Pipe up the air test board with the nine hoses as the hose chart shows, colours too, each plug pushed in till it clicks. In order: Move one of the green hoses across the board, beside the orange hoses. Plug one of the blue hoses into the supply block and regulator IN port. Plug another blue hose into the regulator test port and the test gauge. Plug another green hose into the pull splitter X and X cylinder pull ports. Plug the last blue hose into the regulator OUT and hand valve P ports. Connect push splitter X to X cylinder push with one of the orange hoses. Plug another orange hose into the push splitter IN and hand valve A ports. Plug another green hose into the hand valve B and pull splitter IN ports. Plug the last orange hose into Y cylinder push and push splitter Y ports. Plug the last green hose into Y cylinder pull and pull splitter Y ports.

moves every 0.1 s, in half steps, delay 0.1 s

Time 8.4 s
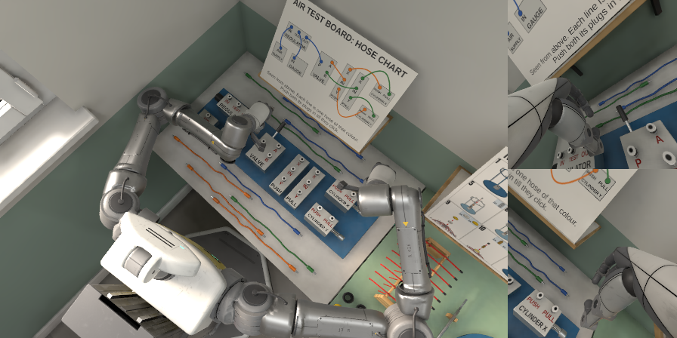C571 R570770326500600500556500583018t516526622i518575624m507547580r489543572e577747225 L489790389500599516444513418010t517468622i518430624m507453580r489457571e396768397

L571516459486520509500e565490488
L566524456484522509500
L551532459484524509500
L529540467486522508500
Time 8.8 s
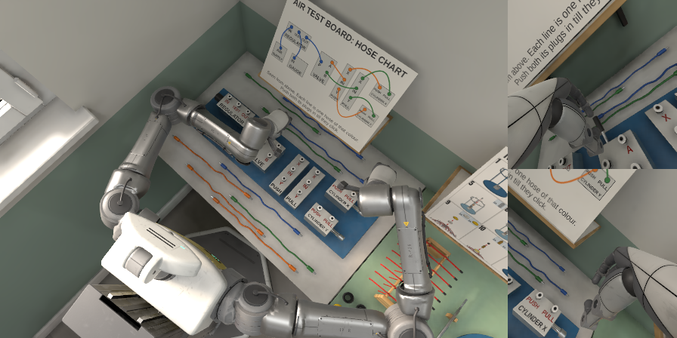C571 R570770326500600500556500583018t516526622i518575624m507547580r489543572e577747225 L503794380494600507433501426010t517468622i518430624m507453580r489457571e408765395

L509542475489516506500
L493540482493508503500
L486534487
L487520493
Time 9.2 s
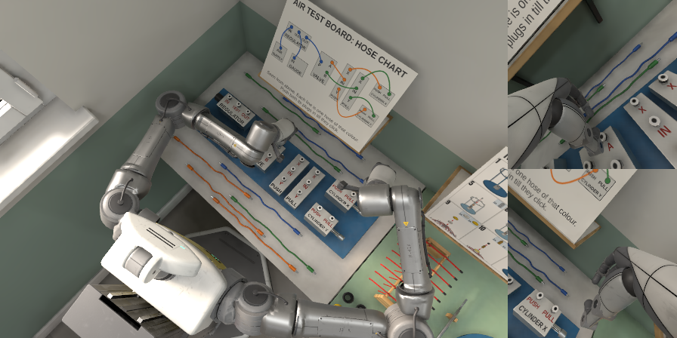C571 R570770326500600500556500583018t516526622i518575624m507547580r489543572e577747225 L505803375490599501426493433010t517468622i518430624m507453580r489457571e411769393

hold
hold
hold
R498496500 L498496500
R496488499e501494504 L496488499e500486502
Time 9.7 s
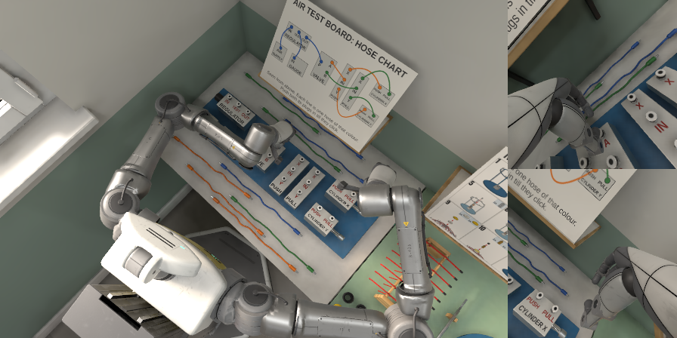C571 R570770326500600500556500583018t516526622i518575624m507547580r489543572e577747225 L504805375490600501426493433010t517468622i518430624m507453580r489457571e410771393

R496476499e501482504 L496478499e498476502
R496466499e501470504 L498466500e500466500
R496458499e501462504 L498458500e500462498
R498450500e501456504 L498448500e502454500
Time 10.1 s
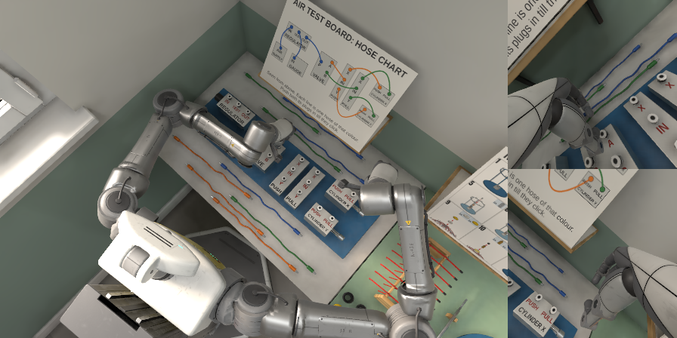C571 R570765326500600500556500583018t516526622i518575624m507547580r489543572e577743225 L504799375490600501426494433010t517468622i518430624m507453580r489457571e409766393

R498444500e501456506 L498446500e502454500
R498446500e501458506 L498448500e502454500
R496452499e501460504 L498452500e500456500
R496456499e502458502 L496454499e500456500
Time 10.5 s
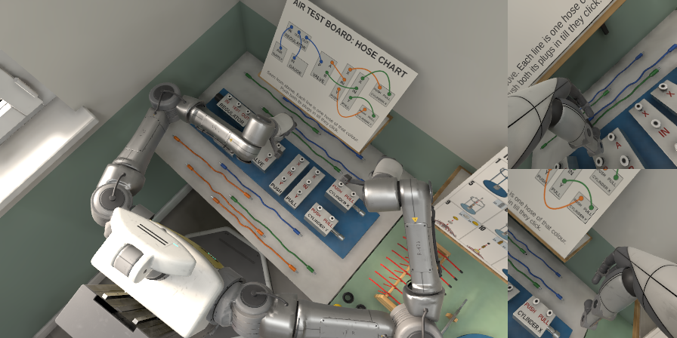C571 R570754326500600500556500583018t516526622i518575624m507547580r489543572e577734226 L504789375490600501426493433010t517468622i518430624m507453580r489457571e410757394

R496454499e501458504 L496454497e500458500
R498452500e501460504 L498454500e502458500
R498458500e501464504 L498460500e500462500
R498458500e501464504 L498458500e500462500
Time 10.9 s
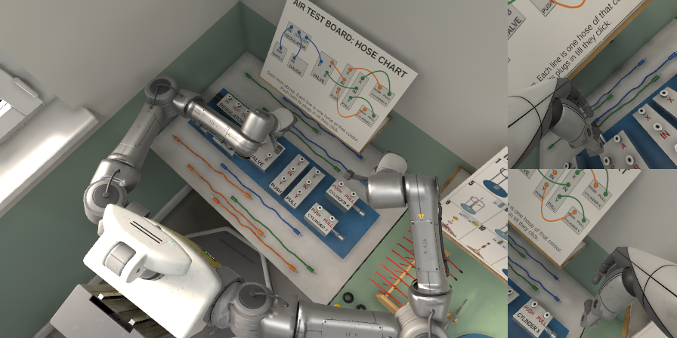C571 R570745326500600500556500583018t516526622i518575624m507547580r489543572e577725226 L504780375490600501426494433010t517468622i518430624m507453580r489457571e410747394

R496458499e501462504 L496458499e500462500
R496460499e501464504 L496462499e500464500
R496462499e501468504 L496464499e500466500
R496462499e501468504 L498462500e500466498
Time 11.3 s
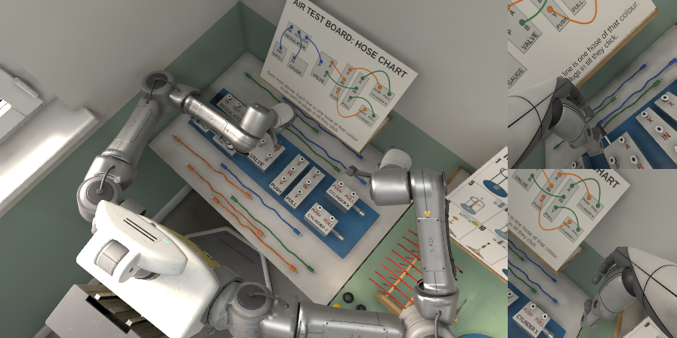C571 R570737326500600500556500583018t516526622i518575624m507547580r489543572e577716226 L504772375490600501426493433010t517468622i518430624m507453580r489457571e410739394

R498460500e501464504 L498458500e500460498
R498454500e502458502 L498454500e500456500
R496454497e501460504 L496456499e500458500
R496454497e501460504 L496456499e500458500
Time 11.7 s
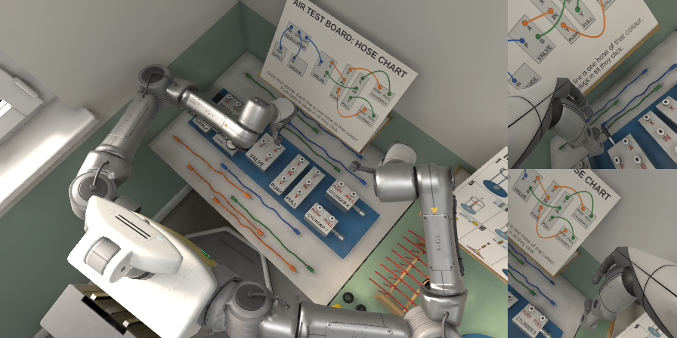C571 R570729326500600500556500583018t516526622i518575624m507547580r489543572e577708226 L504763375490600501426493433010t517468622i518430624m507453580r489457571e410731394

R496454499e501460504 L498454500e500458500
R496456499e501458504 L498454500e502458498
R496460499e501460504 L498460498e500460498
R498466500e500464502 L496466497e498462498
